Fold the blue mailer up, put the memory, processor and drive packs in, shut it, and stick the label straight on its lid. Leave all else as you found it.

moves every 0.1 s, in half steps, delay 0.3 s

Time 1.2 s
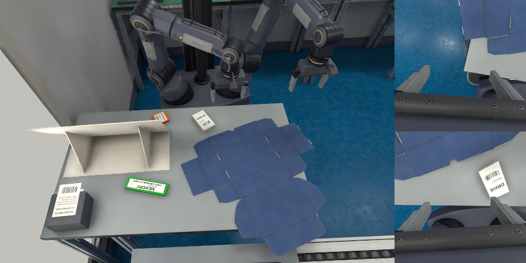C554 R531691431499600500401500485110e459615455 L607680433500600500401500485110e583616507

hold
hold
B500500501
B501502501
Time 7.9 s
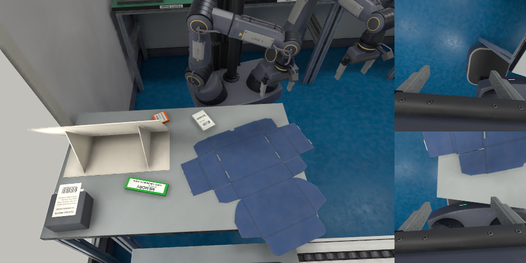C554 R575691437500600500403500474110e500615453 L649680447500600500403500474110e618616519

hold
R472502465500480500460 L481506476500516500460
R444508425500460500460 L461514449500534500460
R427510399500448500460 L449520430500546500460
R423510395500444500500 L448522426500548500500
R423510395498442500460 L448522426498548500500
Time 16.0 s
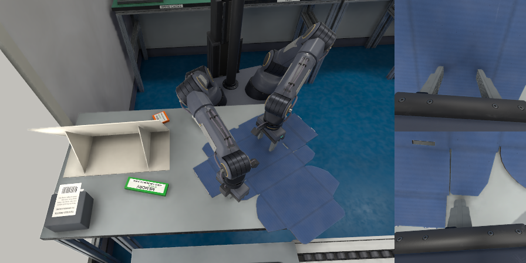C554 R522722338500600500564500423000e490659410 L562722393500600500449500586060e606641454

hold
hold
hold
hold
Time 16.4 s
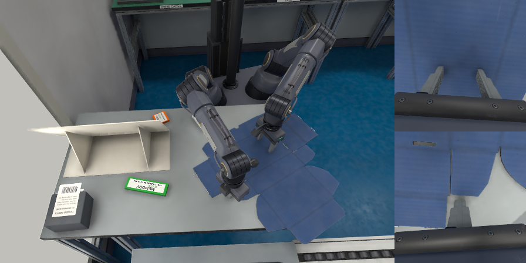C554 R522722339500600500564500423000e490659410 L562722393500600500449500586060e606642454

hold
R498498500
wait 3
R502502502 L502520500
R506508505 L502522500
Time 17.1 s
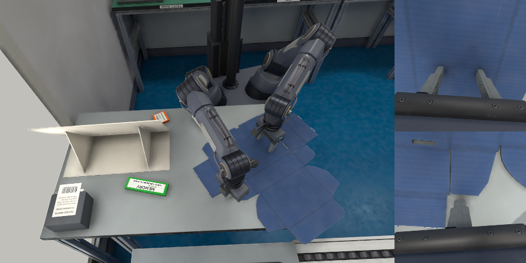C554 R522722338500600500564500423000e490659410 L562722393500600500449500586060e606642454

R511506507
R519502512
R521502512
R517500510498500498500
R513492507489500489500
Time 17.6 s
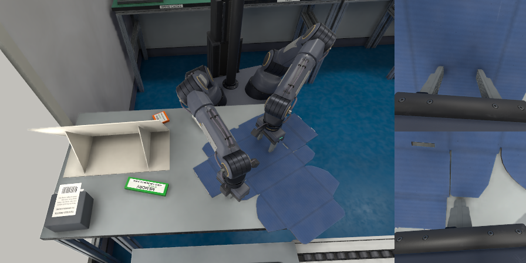C554 R523723339500600500563500423000e491658410 L562722393500600500449500586060e606642454

R513482507480500480500
R515472510477510475500
R517470512478520480500
R520468516483530486500
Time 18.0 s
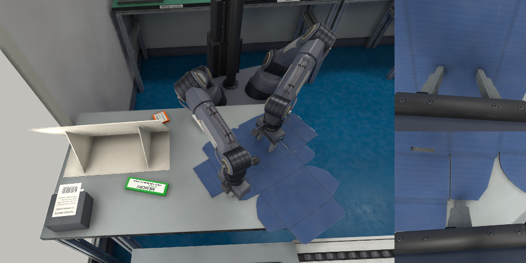C554 R524722340505599491562490422000e486654414 L562722393500600500449500586060e606642454

R526466519491532491500
R541456527502520496500
R561454535514504502500
R574462542521494508500
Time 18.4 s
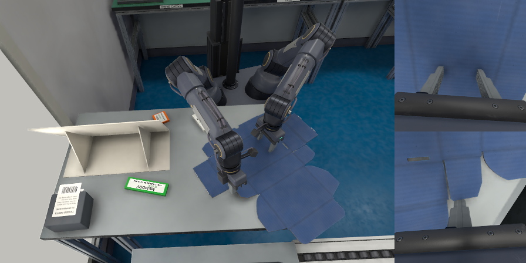C554 R525715341511596475545473415000e482646423 L562722393500600500449500586060e606642454

R582482545525490513500
R581506547527490513500
R576530545525492513500
R560552537515494508500
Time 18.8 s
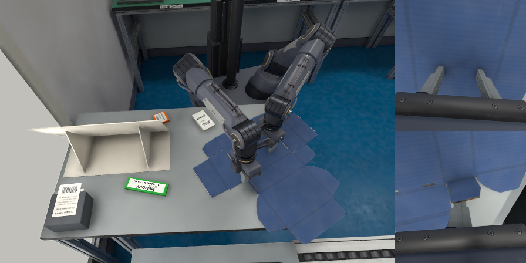C554 R539708349506599488547487412000e492647421 L562722393500600500449500586060e606642454

R540560524
R519552514
R506532505
R490486495
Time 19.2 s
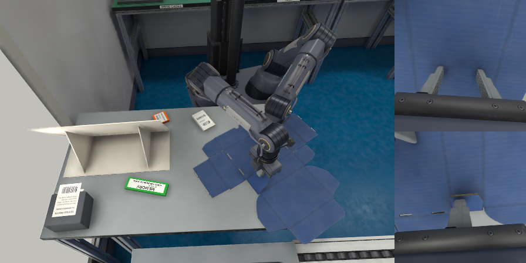C554 R551717356500600500551500414000e502651416 L562722393500600500449500586060e606642454

R477450487502500500500
R460430478
R445432470
R426444464
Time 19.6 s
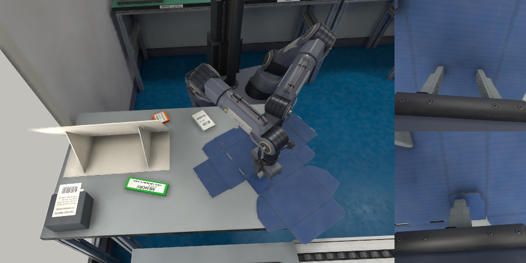C554 R550716356500600500551500414000e501651416 L562722393500600500449500586060e606642454

R411458464500498500500
R398484477500494500500
R388506490498490500500
R382520497500488502500
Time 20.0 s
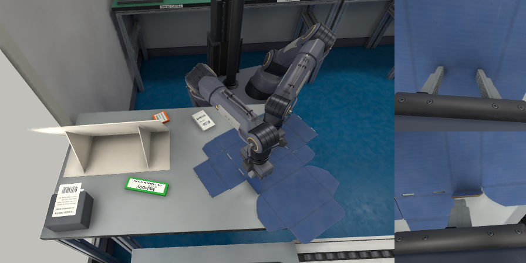C554 R536704349500600501551500414000e497651416 L562722393500600500449500586060e606642454

R385524501500486502500
R387530504500486500500
R393536506500488500500
R413558508500492500500e446504514
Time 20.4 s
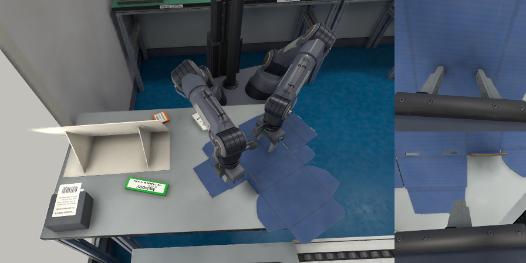C554 R512707347500600500558500419000e483649420 L562722393500600500449500586060e606642454

R438574511
R473562511
R497534508
R513512509
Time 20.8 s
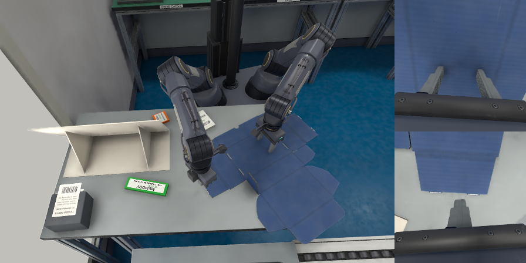C554 R493719349500600500563500422000e472649423 L562722393500600500449500586060e606642454

R519502512
R523502513
R517500508498498498500
R513492505489498489500
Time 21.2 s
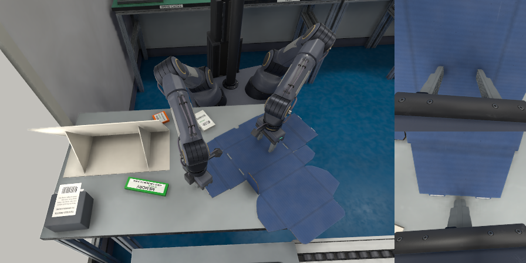C554 R494723350500600500563500422000e471648424 L562722393500600500449500586060e606642454

R513482505478502480500
R513472507474512477500
R515470512478522481500
R519468514483530486500
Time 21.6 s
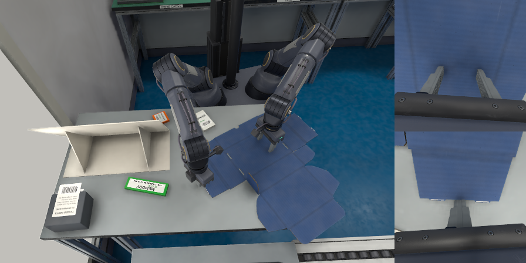C554 R494722351506599491562490423000e469645429 L562722393500600500449500586060e606642454

R526468517493532491500
R534470520506520501500
R549480530519504508500
R560488539527492513500
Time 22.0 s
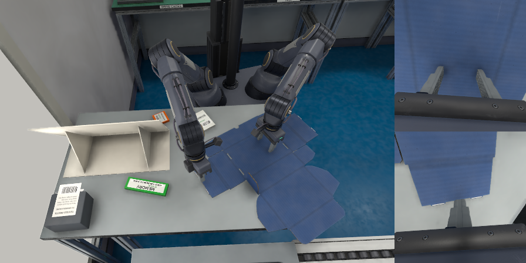C554 R498716353512597477545474414000e467639439 L562722393500600500449500586060e606642454

R557494547529488515500
R529496549523490513500
R491498547515492510500
R454498551508490505500
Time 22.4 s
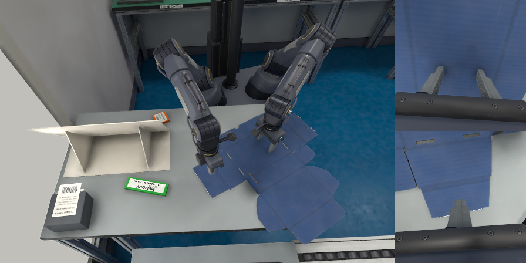C554 R509713361504600493548492413000e473640434 L562722393500600500449500586060e606642454

R434500553502484500500
R423502560500480500500
R431510559500480500500
R472534549502486500500
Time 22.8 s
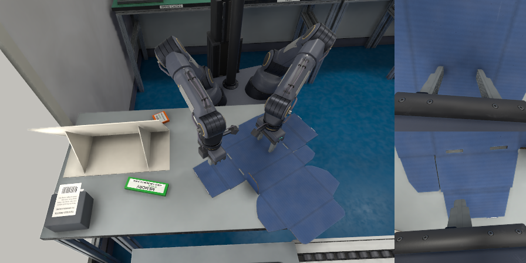C554 R501713371500600500555500416000e470637441 L562722393500600500449500586060e606642454

R512556538
R524544521
hold
R502500500
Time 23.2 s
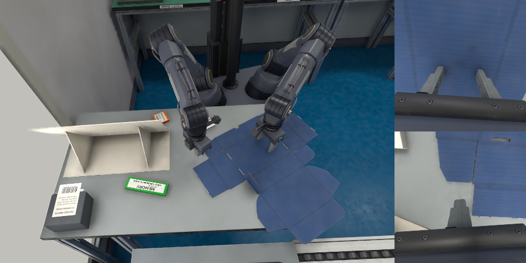C554 R495719381500600500563500423000e467634449 L562722393500600500449500586060e606642454

hold
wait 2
R497484474
R492470443
R489474420
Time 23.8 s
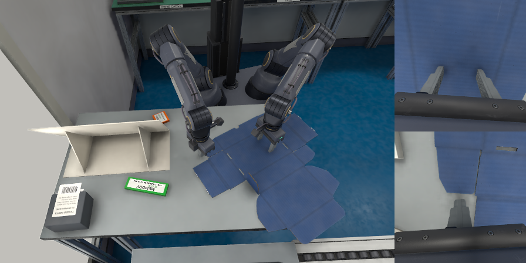C554 R496721382500600501563500422000e467634449 L562722393500600500449500586060e606642454

R489488414498500500500
R490496410
R490500412
R492518423
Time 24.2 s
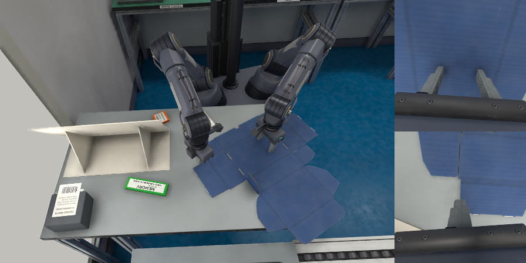C554 R494717367500600500563500422000e469639438 L562722393500600500449500586060e606642454

R499536439
R502536466
R501524490
R500510502
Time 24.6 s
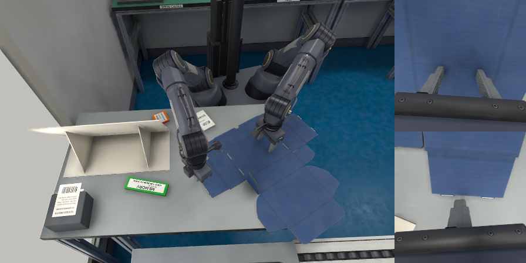C554 R492720351500600500563500422000e471648425 L562722393500600500449500586060e606642454

hold
hold
R509504509
R519504514
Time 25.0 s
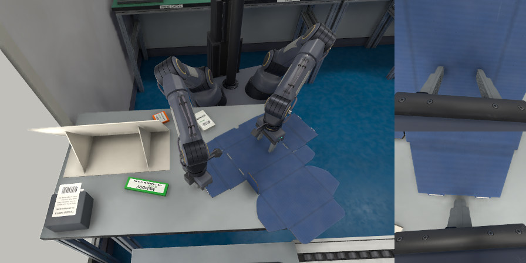C554 R493723349500600499563499422000e471649423 L562722393500600500449500586060e606642454

R524502517
R521502514
hold
hold
R515492510491498487500
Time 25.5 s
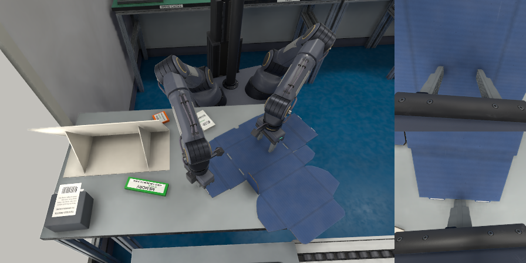C554 R494723351499600499563500422000e472648424 L562722393500600500449500586060e606642454

R517482510480500478500
R519472512474510477500
R521470514478520480500
R524468519484530484500
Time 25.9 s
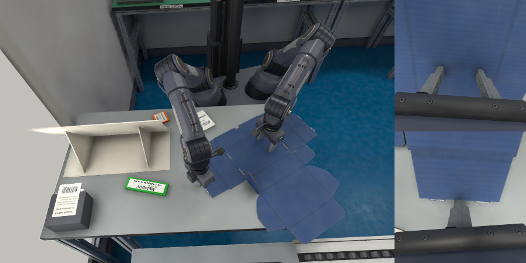C554 R494722351503600494563493422000e469645429 L562722393500600500449500586060e606642454

R524470519491532489500
R522482517497520494500
hold
R515504510504500496500
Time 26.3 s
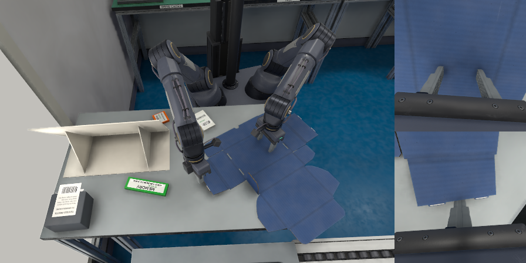C554 R496716352511596475547473416000e467639439 L562722393500600500449500586060e606642454

hold
hold
R534498520514496504500
R557492534523494509500
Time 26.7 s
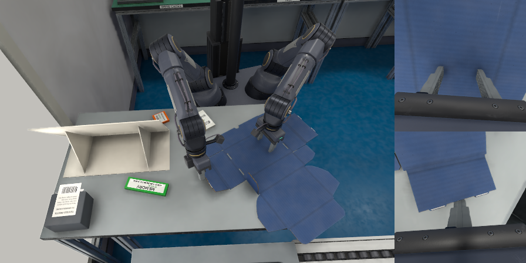C554 R497714353511596474541472413000e468638440 L562722393500600500449500586060e606642454

R577496549531490511500
R571500552531488513500
R535502552525490511500
R496504552517492508500
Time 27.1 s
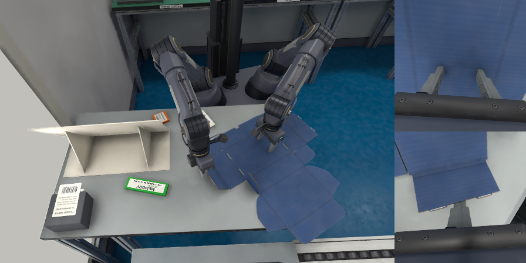C554 R503712357507598484544482412000e472639436 L562722393500600500449500586060e606642454

R460500556510488503500
R437500557504482500500
R425502560500480500500
R431510563500480500500
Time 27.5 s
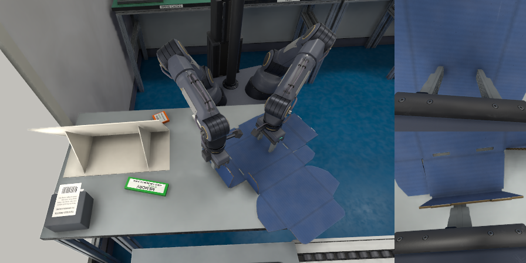C554 R507713366500600499551499414000e473638437 L562722393500600500449500586060e606642454

R472534551500486500500
R512554538
R524542521
R511514507
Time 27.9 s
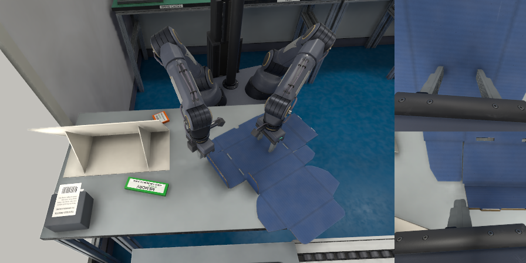C554 R493714379500600500562500422000e467634450 L562722393500600500449500586060e606642454

hold
hold
R502508500
R504516502
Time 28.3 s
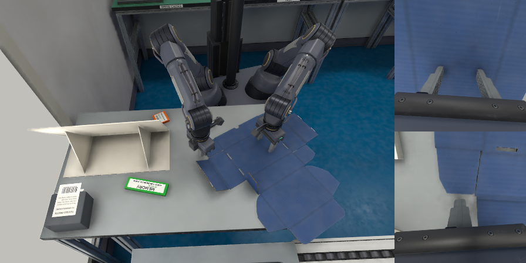C554 R496721382500600500563500422000e468634449 L562722393500600500449500586060e606642454

R511512507
R517502510500498500500
R521502512
R515500510498500498500
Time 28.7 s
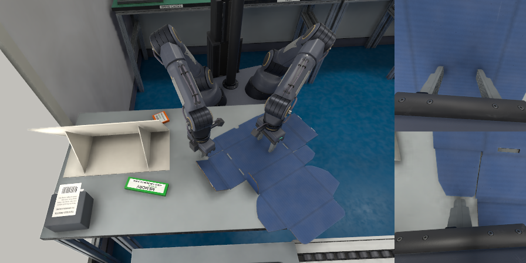C554 R497723383500600500563500422000e468634449 L562722393500600500449500586060e606642454

R513492507489500489500
R513482507480502480500
R515474510476510477500
R517472512476522479500
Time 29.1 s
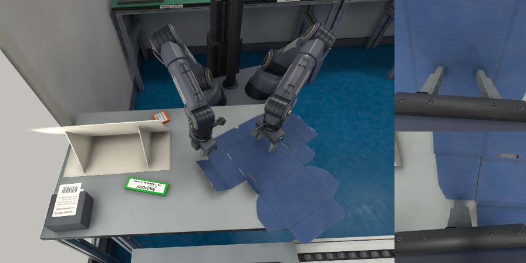C554 R498723383502600496563496423000e468633451 L562722393500600500449500586060e606642454

R521470514484530484500
R526466519491532491500
R540458524504518498500
R557454532514504504500
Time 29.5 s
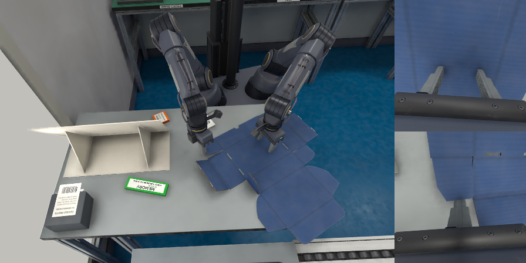C554 R499717384512597478550475417000e467630465 L562722393500600500449500586060e606642454

R570466540521494508500
R580482545525492511500
R579506547527492513500
R576528543525492513500
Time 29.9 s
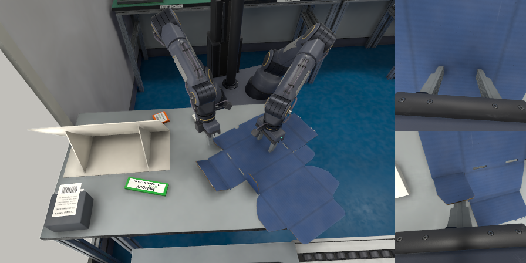C554 R509708390508598483545482413000e468629465 L562722393500600500449500586060e606642454

R559550535515494508500
R540560524
R521552512
R506530503 L502516500
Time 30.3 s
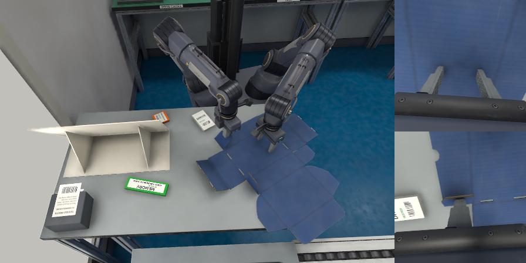C554 R524713399500600500550500414000e472631452 L562722393500600500449500586060e606642454

R490486495 L506486501
R475450487 L516452500500502500460
R460430478 L546440499498506500460
R455430473500500500540 L580456501498508500460
